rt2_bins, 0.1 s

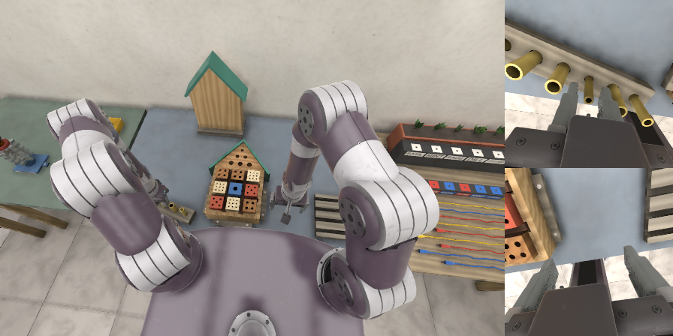R 298 -82 978, 0 0 -100, 0 -100 0, 94. L 291 394 909, 0 0 -100, 0 -100 0, 30. Base. Camera 8 9 1756, 49 5 -87, 11 -99 0

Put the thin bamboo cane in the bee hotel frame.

0 128 128 128 128 128 128 1 128 128 128 128 128 128 254 128 128 128
